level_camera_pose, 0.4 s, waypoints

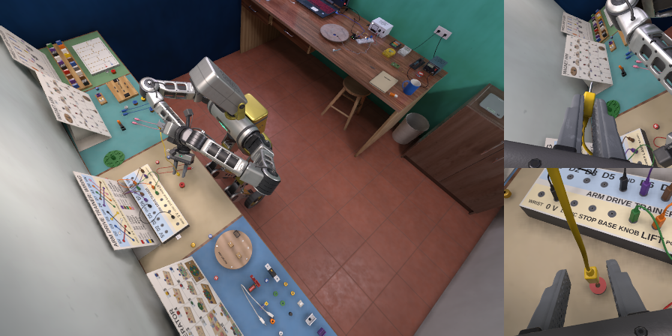R -295 1107 537, -22 73 -65, -95 -2 30, 40. L -299 761 578, -76 35 55, 53 81 23, 11. Base. Camera 1245, 7 88 47, 100 -8 0
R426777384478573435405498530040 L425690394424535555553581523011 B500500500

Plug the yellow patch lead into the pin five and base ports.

R426777384479573435404498529000 L425690394424535555553582522000
